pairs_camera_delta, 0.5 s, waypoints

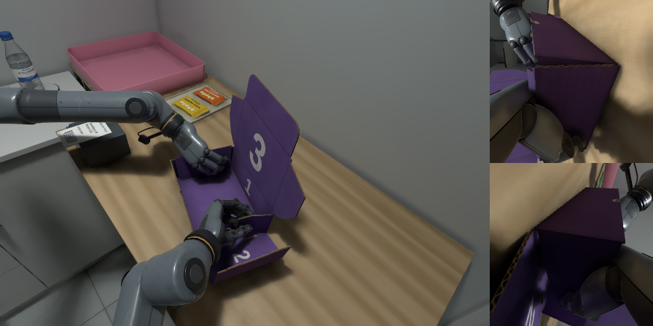R -2 135 589, 76 14 64, -40 -67 63, 0, tips 17 39 123, 24 54 124, 6 52 124, -13 52 120. L -78 1 733, 62 30 73, -42 -65 63, 13, tips 19 -31 123, 25 -61 124, 6 -59 124, -14 -58 121. Base. Camera 551, 8 -71 -70

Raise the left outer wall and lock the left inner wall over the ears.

R: position x=+1 y=+0 z=+4 rotation rx=-0.1 ry=+0.0 rz=-0.2 thumb thumb_x=+1 thumb_y=+15 thumb_z=-5 index index_x=-1 index_y=-9 index_z=-4 middle middle_x=+0 middle_y=-6 middle_z=-3 ring ring_x=+0 ring_y=-1 ring_z=-1 | L: position x=-1 y=+10 z=+12 rotation rx=+0.5 ry=+2.5 rz=-1.4 grip=+2 thumb thumb_x=+0 thumb_y=+1 thumb_z=+0 index index_x=+0 index_y=+0 index_z=+0 middle middle_x=+0 middle_y=-1 middle_z=+1 ring ring_x=+0 ring_y=-1 ring_z=+0 | base forward=+0 left=+0 turn_left=+0.0
